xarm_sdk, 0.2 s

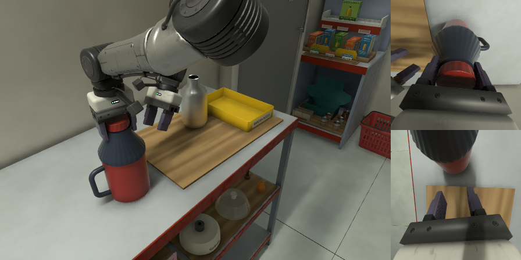R 277 54 153, 48 29 -83, 51 -86 0, 45. L 392 123 209, 0 0 -100, 98 19 0, 65. Base. Camera 443 735 576, -33 -77 -54, -91 41 -2
right.set_servo_cartesian([276.7, 53.9, 152.9, 179.9, -34.1, 30.8])
right.set_gripper_position(407)
left.set_servo_cartesian([392.3, 123.2, 209.3, -179.8, 0.1, 100.8])
left.set_gripper_position(585)
base.move(0.0, 0.0, 0.0)

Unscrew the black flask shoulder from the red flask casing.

right.set_servo_cartesian([276.7, 53.8, 152.9, 179.9, -34.1, 30.8])
left.set_servo_cartesian([392.6, 123.2, 209.4, -179.8, 0.1, 93.8])
left.set_gripper_position(470)
